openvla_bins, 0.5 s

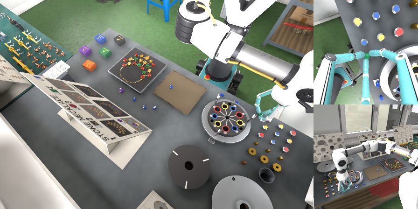R 439 38 678, 7 46 89, -99 10 2, 11, tips 0 -9 199, 14 8 200, -9 6 199. Base. Camera 668, -7 -46 -88

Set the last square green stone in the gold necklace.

126 120 115 128 127 125 0 128 127 128 128 128 128 128 128 128 128 128 128
